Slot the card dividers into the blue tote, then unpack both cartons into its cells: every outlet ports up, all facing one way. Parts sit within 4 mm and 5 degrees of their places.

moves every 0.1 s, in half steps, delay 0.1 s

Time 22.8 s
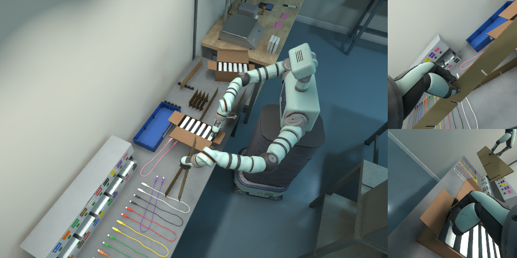C555 R547812461500600500447500415000t518537567i514541605m505536563e592775547 L504777390500600500596500473000t512467604i519455605m505456605e597750385

R511490497
R506476500
R504458501i500499500
R503444503
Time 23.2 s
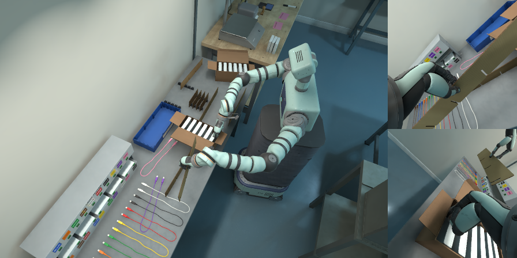C555 R549810460500600500447500415000t518537567i514541605m505536563e591774547 L503777390500600500596500473000t512467604i519455605m505456605e597750385

R505440512
R508446525500504500500 Lt499492497i500503499
R511456549500510500500
R517470575500516500500
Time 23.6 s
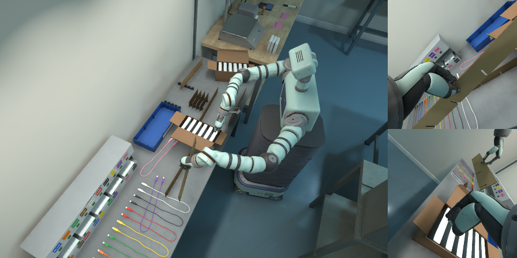C555 R549799463500600500446500416000t518537567i515540604m505536563e590768550 L504777390500600500596500473000t512467604i519455605m505456605e597750385

R521480595500520500500
R523482604501522498500
R525482606501524498500 L509496505
R525482604501524498500 L518496509
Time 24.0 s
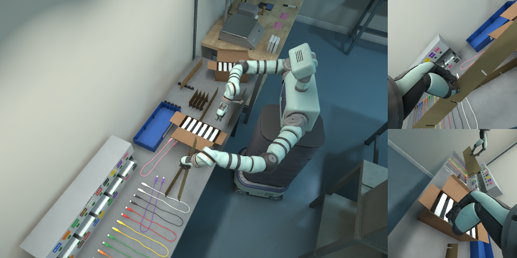C555 R553794481499600499434499424000t518537567i515540604m505536563e590766569 L503777390500600500596500473000t512467604i520455605m505456605e597750385

R527482605501524498500 L528496512
R526482607502524499500 L535496516
R525482606502524499500 L538496521
R525482606501524498500 L540496521
